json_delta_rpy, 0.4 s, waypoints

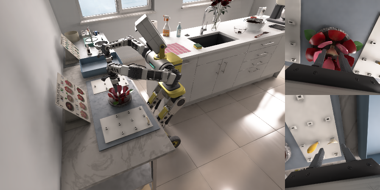R 385 -414 137, 0 0 -100, -1 -100 0, 55. L 427 -50 126, 4 1 -100, -1 -100 -1, 41. Base. Camera 569 965 895, -27 -71 -65, -92 39 -5

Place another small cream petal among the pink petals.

{"right": {"position": {"x": -0.4, "y": -0.5, "z": -38.5}}, "left": {"position": {"x": 0.0, "y": -0.2, "z": -11.0}, "grip": 0.33}, "base": {"forward": -0.1, "left": 0.0, "turn_left": 0.0}}
